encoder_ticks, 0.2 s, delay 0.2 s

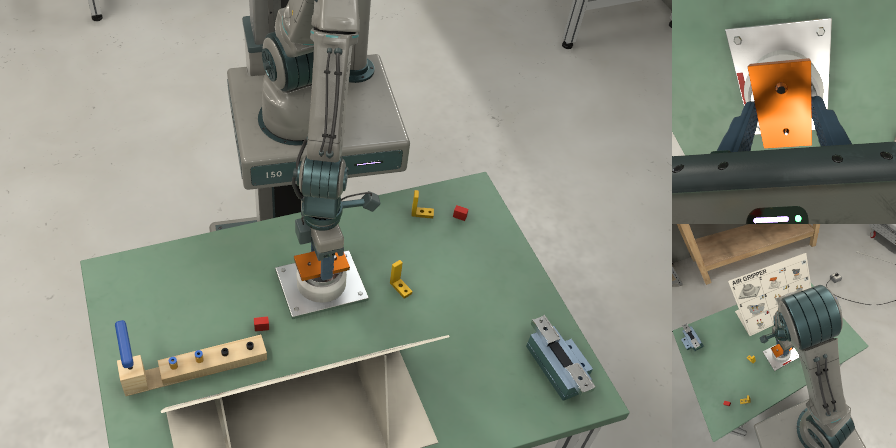R joints -16 23 -21 131 18 29 65, 428 -13 78, 0 1 -100, 99 11 0, 53. Torso joints 505. Base. Camera 1357 -196 1292, -63 14 -76, 19 98 3
1867,2307,1812,3541,2248,2373,2783,53,505,0,0,2048

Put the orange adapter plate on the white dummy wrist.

1875,2322,1821,3542,2259,2357,2773,43,505,0,0,2048
